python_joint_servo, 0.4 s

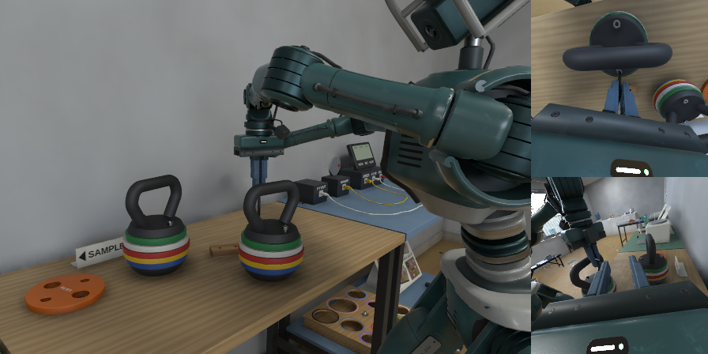R joints 80 77 -97 81 5 72 -108, 476 -326 264, 25 97 -1, 97 -25 0, 34. L joints 105 -15 -101 63 -69 84 17, 421 -156 208, -2 1 -100, 85 52 -2, 6. Torso joints 375. Base. Camera 304 751 412, 11 -97 -20, -99 -12 3
right.servo_j([1.398, 1.347, -1.693, 1.412, 0.093, 1.263, -1.878])
right.gripper.move(0.034)
left.servo_j([1.834, -0.269, -1.765, 1.099, -1.201, 1.471, 0.299])
left.gripper.move(0.006)
torso.move(0.375)
base.move(0.000, 0.000, 0.000)

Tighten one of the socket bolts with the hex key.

left.servo_j([1.908, -0.281, -1.864, 1.106, -1.078, 1.404, 1.255])
left.gripper.move(0.000)
